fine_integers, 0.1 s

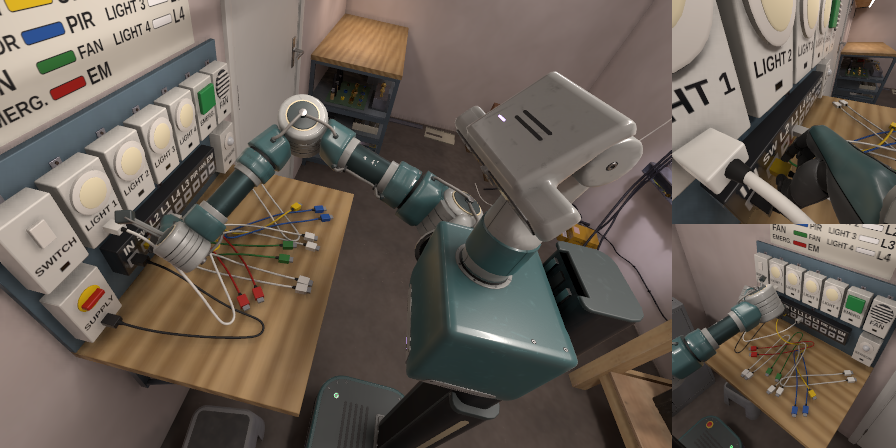R 673 -90 127, 61 9 -79, 17 -99 1, 5, tips 11 38 122, 14 71 126, 7 45 62, -10 43 56, -22 42 51. Base. Camera 253 313 738, 3 -71 -71, -97 -19 15
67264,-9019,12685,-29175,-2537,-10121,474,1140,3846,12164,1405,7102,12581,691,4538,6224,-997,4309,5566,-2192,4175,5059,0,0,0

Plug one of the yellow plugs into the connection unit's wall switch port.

67409,-9462,12645,-28954,-2815,-10214,0,1966,6619,10761,2322,2684,10577,689,4543,6221,-1028,4248,5579,-2136,4128,5096,38,31,31
